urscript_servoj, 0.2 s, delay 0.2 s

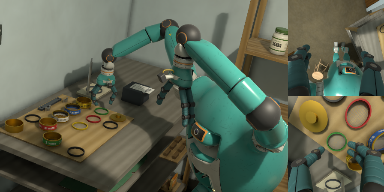R joints 78 137 -98 106 116 -55 -11, 213 -639 864, -1 -1 -100, 98 -20 0, 59, tips 0 -38 146, 12 37 146, -12 37 147. L joints 140 60 -67 90 -57 115 -18, 423 121 1205, 0 0 -100, 0 -100 0, 126, tips 0 75 145, 12 -74 147, -12 -74 147. Torso joints 411. Base. Camera 1266 1094 1774, -55 -74 -39, -83 54 15
servoj([1.3655, 2.3920, -1.7055, 1.8424, 2.0323, -0.9579, -0.1998]) # right
rq_move(137) # right
set_thumb([0.000, -0.038, 0.146]) # right
set_index([0.012, 0.037, 0.146]) # right
set_middle([-0.012, 0.037, 0.147]) # right
servoj([2.4456, 1.0472, -1.1624, 1.5699, -0.9930, 2.0074, -0.3196]) # left
rq_move(0) # left
set_thumb([0.000, 0.075, 0.145]) # left
set_index([0.012, -0.074, 0.147]) # left
set_middle([-0.012, -0.074, 0.147]) # left
set_torso([0.411])
set_base([0.000, 0.000, 0.0000])

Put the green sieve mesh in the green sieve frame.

servoj([1.3627, 2.3765, -1.7151, 1.8385, 2.0292, -0.9441, -0.1936]) # right
set_thumb([0.000, -0.038, 0.145]) # right
servoj([2.4455, 1.0464, -1.1629, 1.5690, -0.9937, 2.0074, -0.3200]) # left
set_base([0.000, 0.000, -0.0002])
